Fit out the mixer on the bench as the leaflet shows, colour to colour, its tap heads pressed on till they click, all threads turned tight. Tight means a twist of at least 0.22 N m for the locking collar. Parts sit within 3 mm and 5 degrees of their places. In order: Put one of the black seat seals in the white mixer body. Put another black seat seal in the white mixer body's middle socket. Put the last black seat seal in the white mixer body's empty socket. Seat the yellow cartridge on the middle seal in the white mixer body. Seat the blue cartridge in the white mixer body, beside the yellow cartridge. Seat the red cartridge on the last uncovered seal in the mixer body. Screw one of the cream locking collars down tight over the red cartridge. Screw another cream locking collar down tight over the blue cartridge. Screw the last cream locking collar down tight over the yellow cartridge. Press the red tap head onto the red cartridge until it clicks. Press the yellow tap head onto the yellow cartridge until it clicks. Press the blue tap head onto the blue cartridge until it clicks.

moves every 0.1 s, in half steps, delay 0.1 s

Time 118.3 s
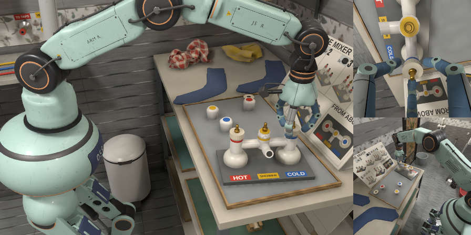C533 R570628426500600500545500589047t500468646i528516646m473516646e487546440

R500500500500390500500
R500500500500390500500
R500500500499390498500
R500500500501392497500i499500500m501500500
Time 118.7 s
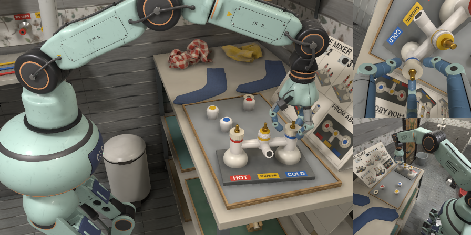C533 R570629426500600500464500593047t500468646i528516646m473516646e487546440

R500498500500392500500t500505499i493496498m507496498
R500500500500398500500t500504500i496498500m504498500
R500500500500436500500t500504500i496498500m504498500
R500500500500476500500t500504501i498499501m498501501
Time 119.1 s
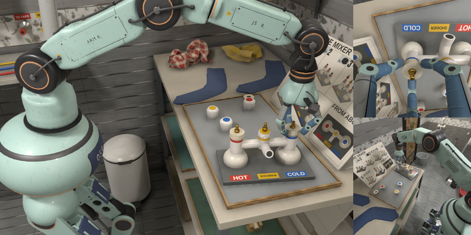C533 R570629426500600500410500543039t500472646i523514646m476514646e487546440

Rt500504500i497498500
R500500500500506500500t500505500i496498500
R500500500500546500500t500504498i496497498m506497498
R500502500500588500500t500509496i488493495m514492495
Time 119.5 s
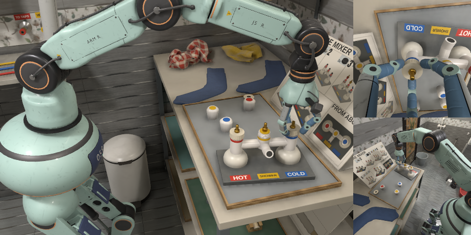C533 R570628426500600500410500544037t500475647i522513647m475514647e487546440

R498502501500608500500t500515493i480489489m521488490
R500500500500612500500t500517492i477488488m522487489
R500500500500610500500t500518492i476488487m523487488
R500498500500610500500
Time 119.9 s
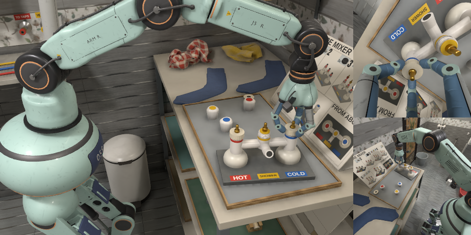C533 R570629426500600500469500595033t500476646i522511646m478513646e487546440

R500498500501610502500
R500498500501610502500
R500498500498610501500
R502500499498610501500
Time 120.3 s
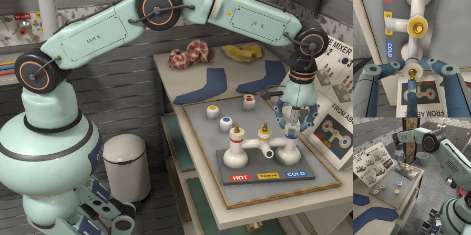C533 R570629426500600500549500587033t500477646i522511646m478513646e487546440

R502500499500612500500
R502498499500612500500i475490487m521487489
R502498499500610500500
R502500499500610500500
